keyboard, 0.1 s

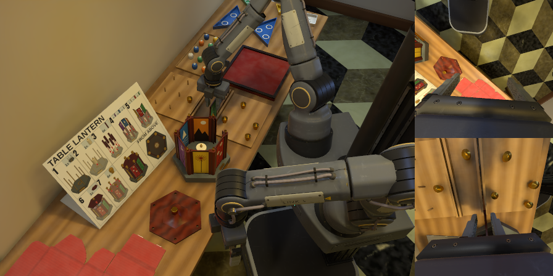R 21 1063 987, 0 100 0, 90 0 -43, 30. L 49 864 369, 0 100 0, 20 0 -98, 110. Base. Camera 1987, 0 79 61, 100 0 0

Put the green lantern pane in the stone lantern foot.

R> x30
